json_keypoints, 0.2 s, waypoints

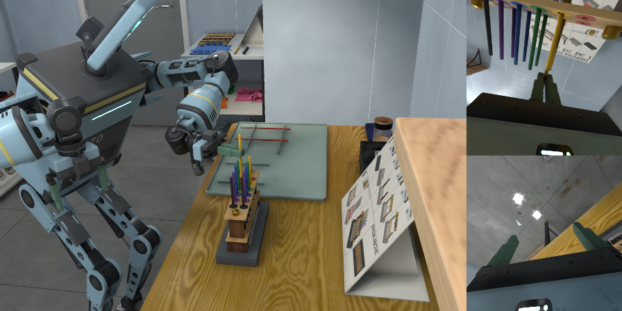R 379 -329 233, 0 0 -100, 25 97 0, 110. L 623 24 243, 100 0 0, 0 100 0, 6. Base. Camera 1217 -954 804, -48 76 -45, 86 51 -5
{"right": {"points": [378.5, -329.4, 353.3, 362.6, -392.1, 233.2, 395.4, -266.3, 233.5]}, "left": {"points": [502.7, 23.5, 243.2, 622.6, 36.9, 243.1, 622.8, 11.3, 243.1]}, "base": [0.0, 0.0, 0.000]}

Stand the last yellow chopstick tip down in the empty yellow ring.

{"right": {"points": [378.4, -329.5, 353.0, 362.5, -392.3, 232.9, 395.2, -266.5, 233.2]}, "left": {"points": [503.1, 23.2, 216.9, 623.1, 33.8, 216.6, 623.2, 13.8, 216.6]}}
